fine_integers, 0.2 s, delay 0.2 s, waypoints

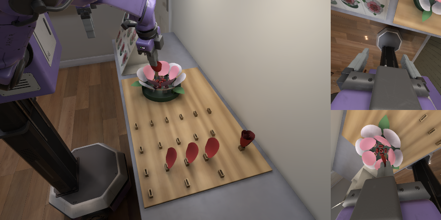R 475 -107 192, 17 21 -96, -61 -75 -27, 4. L 270 107 258, 0 0 -100, 0 -100 0, 94. Base. Camera 332 -716 557, 21 68 -71, 95 -30 -1
47520,-10688,19157,-27159,9641,-1276,351,27000,10715,25774,-31402,-3,-16,9400,0,0,0

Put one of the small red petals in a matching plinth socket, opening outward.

48243,-8671,14990,-26378,11496,-1643,376,27072,10696,25726,-31414,6,-14,9400,-9,1,-8
